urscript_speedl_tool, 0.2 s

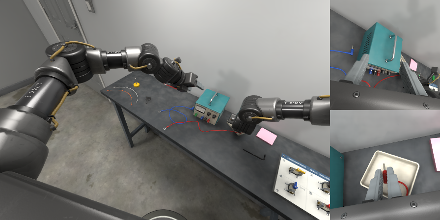R 397 579 446, 41 72 56, 81 0 -58, 10. L 146 405 523, 69 64 33, 70 -50 -51, 60. Camera 617, 0 73 68, 100 0 0

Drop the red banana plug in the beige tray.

speedl(in_tool([-0.002, 0.000, 0.004, 0.00, 0.00, 0.00]), a=5) # right
rq_move(200) # right
speedl(in_tool([0.000, 0.000, 0.000, 0.00, 0.00, 0.00]), a=5) # left
rq_move(115) # left
